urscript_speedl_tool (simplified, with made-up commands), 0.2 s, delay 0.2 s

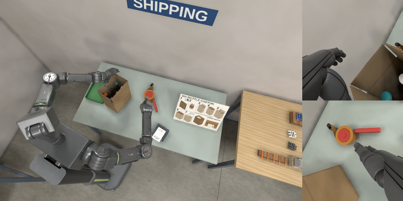R -103 1310 575, -74 35 58, 52 84 15, 25, tips 46 87 63, 22 120 81, 4 129 86, -15 122 82, -34 103 72. L -315 1255 762, 2 98 20, -67 16 -73, 81, tips 12 30 90, 18 -110 90, 3 -108 92, -11 -108 90, -27 -100 76. Base. Camera 2370, 0 91 40, 100 0 0

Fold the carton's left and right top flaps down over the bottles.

right: speedl(in_tool([-0.011, -0.009, 0.010, -0.03, -0.28, -0.37]), a=5)
right: rq_move(176)
right: set_thumb([0.000, 0.000, 0.000])
right: set_index([0.000, 0.000, 0.000])
right: set_middle([0.000, 0.000, 0.000])
right: set_ring([0.000, 0.000, 0.000])
right: set_little([0.000, 0.000, 0.000])
left: speedl(in_tool([0.006, 0.008, -0.004, 0.15, 0.15, 0.09]), a=5)
left: rq_move(0)
left: set_thumb([0.000, 0.000, 0.000])
left: set_index([0.000, 0.000, 0.000])
left: set_middle([0.000, 0.000, 0.000])
left: set_ring([0.000, 0.000, 0.000])
left: set_little([-0.002, -0.005, -0.005])
set_base([0.000, 0.000, 0.00])
